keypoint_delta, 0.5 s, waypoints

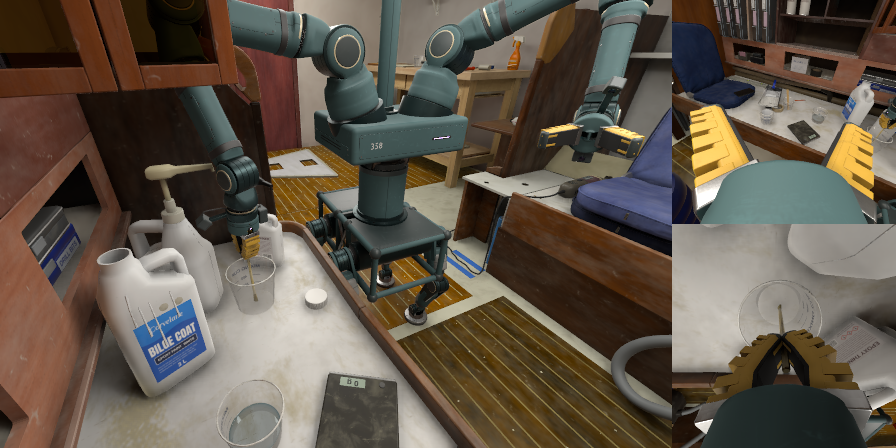R -220 422 622, -6 100 4, -65 -7 76, 0. L 445 147 548, -63 7 -77, -77 6 64, 87. Camera 592, 0 49 87, 100 0 0

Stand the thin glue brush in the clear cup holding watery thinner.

R521393552487492442484497439 L500500500496500503503500497
